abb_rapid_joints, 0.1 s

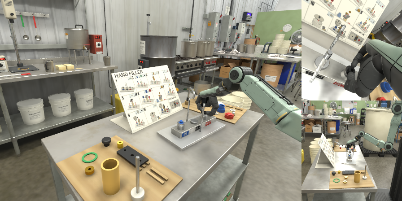R joints 18 -2 116 6 -75 -8, 549 -112 73, 5 0 -100, 98 -17 5, 8, tips 22 36 129, 24 73 131, 8 53 77, -13 50 68. Torso joints 735. Base. Camera 121 613 437, 71 -60 -36, -64 -77 3
MoveAbsJ [18.2,-2.0,116.1,6.0,-74.6,-8.1], vmax, fine, tool0;
g_MoveTo 8.0;
Set_thumb [21.9,35.8,128.5];
Set_index [23.9,73.0,130.8];
Set_middle [8.1,52.9,76.7];
Set_ring [-13.5,50.5,67.9];
Set_torso [734.7];
Set_base [0.0,0.0,0.0];

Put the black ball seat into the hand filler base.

MoveAbsJ [18.2,-1.8,116.5,6.0,-75.1,-8.0], vmax, fine, tool0;
g_MoveTo 14.1;
Set_thumb [21.9,30.7,128.5];
Set_index [23.5,77.9,129.8];
Set_middle [8.1,52.9,78.3];
Set_ring [-13.5,50.0,69.4];
